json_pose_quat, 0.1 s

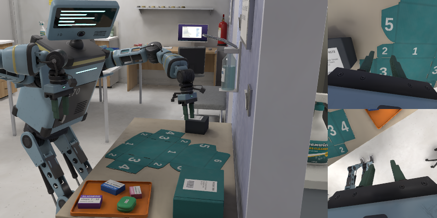R 365 -440 273, 0 0 -100, 0 -100 0, 44. L 657 172 131, 16 -10 -98, -19 -98 6, 44. Base. Camera 1273 -1457 672, -41 87 -28, 91 43 1
{"right": {"position": [0.365, -0.440, 0.273], "rotation": [0.000, 1.000, 0.000, 0.002], "gripper": 0.044}, "left": {"position": [0.657, 0.172, 0.131], "rotation": [0.040, 0.991, -0.094, 0.086], "gripper": 0.044}, "base": [0.000, 0.000, 0.000]}

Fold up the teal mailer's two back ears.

{"right": {"position": [0.366, -0.440, 0.272], "rotation": [0.000, 1.000, 0.000, 0.001]}, "left": {"position": [0.628, 0.183, 0.117], "rotation": [0.041, 0.998, -0.043, 0.004]}}
